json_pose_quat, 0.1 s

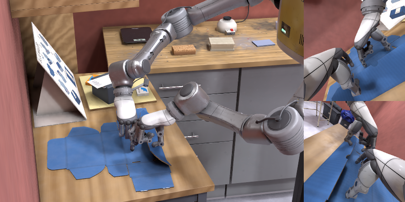R 687 -30 16, 2 0 -100, 13 99 0, 65, tips 10 -5 133, 16 107 135, 7 47 80, -11 44 71. L 662 64 43, 24 -2 -97, -97 10 -24, 28, tips 15 -19 121, 17 -79 123, 7 -47 80, -11 -43 72. Base. Camera 985 1333 911, -23 -85 -47, -96 27 -1
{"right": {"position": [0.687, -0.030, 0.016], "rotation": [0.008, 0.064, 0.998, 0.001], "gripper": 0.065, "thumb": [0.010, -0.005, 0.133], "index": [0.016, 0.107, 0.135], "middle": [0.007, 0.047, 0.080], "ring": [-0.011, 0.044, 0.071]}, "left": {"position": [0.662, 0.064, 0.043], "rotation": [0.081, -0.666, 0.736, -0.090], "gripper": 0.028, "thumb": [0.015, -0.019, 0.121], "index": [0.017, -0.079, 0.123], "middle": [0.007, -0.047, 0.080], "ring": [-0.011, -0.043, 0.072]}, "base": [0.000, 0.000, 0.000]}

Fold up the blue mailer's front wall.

{"right": {"position": [0.683, -0.031, -0.005], "rotation": [-0.001, 0.066, 0.998, -0.013], "gripper": 0.051, "thumb": [0.012, 0.005, 0.135], "index": [0.018, 0.102, 0.137], "middle": [0.007, 0.047, 0.081], "ring": [-0.011, 0.043, 0.072]}, "left": {"position": [0.673, 0.068, 0.029], "rotation": [0.083, -0.667, 0.735, -0.090], "gripper": 0.014, "thumb": [0.016, -0.028, 0.122], "middle": [0.007, -0.047, 0.081], "ring": [-0.010, -0.043, 0.072]}}
